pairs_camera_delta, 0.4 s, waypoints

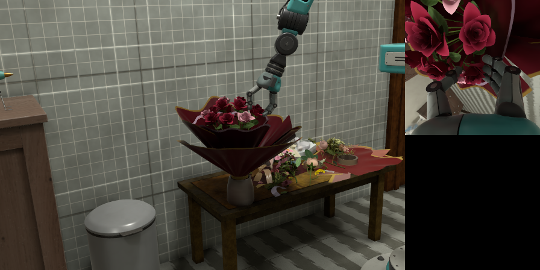R 183 -86 1295, -38 91 17, 92 36 14, 35, tips 0 -26 121, 19 23 123, 0 24 123, -19 23 123. Camera 604, -6 -97 -25

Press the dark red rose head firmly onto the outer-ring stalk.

position x=-1 y=+5 z=+3 rotation rx=+0.5 ry=-0.2 rz=+0.0 grip=-4 thumb thumb_x=+0 thumb_y=+2 thumb_z=+0 index index_x=+0 index_y=+0 index_z=+0 middle middle_x=+0 middle_y=-2 middle_z=-1 ring ring_x=+0 ring_y=+1 ring_z=+0
